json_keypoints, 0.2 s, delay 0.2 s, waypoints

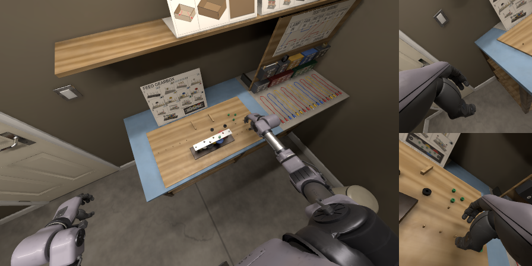R 475 -568 70, 1 0 -100, 97 -26 0, 44, tips 15 17 125, 23 76 125, 5 76 125, -11 40 66, -27 37 59. L 440 391 207, 0 0 -100, -100 0 0, 44, tips 15 -18 124, 23 -76 126, 5 -76 125, -13 -76 122, -34 -77 109. Base. Head -29 62. Camera 216 -31 871, 41 -23 -88, -49 -87 0
{"right": {"points": [474.0, -568.4, 189.6, 443.9, -559.6, 69.5, 505.4, -576.3, 69.7], "thumb": [14.9, 17.4, 124.7], "index": [23.1, 76.1, 125.1], "middle": [5.0, 76.0, 125.2], "ring": [-11.3, 40.4, 66.0], "little": [-27.0, 37.4, 59.1]}, "left": {"points": [440.4, 390.7, 327.0, 408.5, 391.1, 207.0, 472.2, 391.0, 207.0], "thumb": [14.8, -17.5, 124.3], "index": [23.1, -76.4, 125.6], "middle": [5.0, -76.0, 125.2], "ring": [-13.4, -76.2, 121.7], "little": [-34.3, -76.9, 109.5]}, "base": [0.0, 0.0, 0.000], "head": [-0.511, 1.081]}

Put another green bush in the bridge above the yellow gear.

{"right": {"points": [473.7, -570.4, 190.8, 443.5, -561.7, 70.7, 505.0, -578.3, 70.9], "thumb": [14.5, 17.0, 124.7], "index": [23.4, 77.1, 125.1], "middle": [5.0, 75.9, 125.2], "ring": [-11.4, 40.4, 65.4], "little": [-27.5, 37.3, 58.7]}, "left": {"points": [440.6, 388.7, 326.5, 408.6, 389.4, 206.6, 472.5, 389.4, 206.5], "thumb": [14.4, -16.9, 124.1], "index": [23.5, -76.4, 125.7], "ring": [-13.6, -76.0, 121.7], "little": [-34.7, -77.4, 109.6]}, "base": [17.7, -88.7, 0.165], "head": [-0.510, 1.079]}
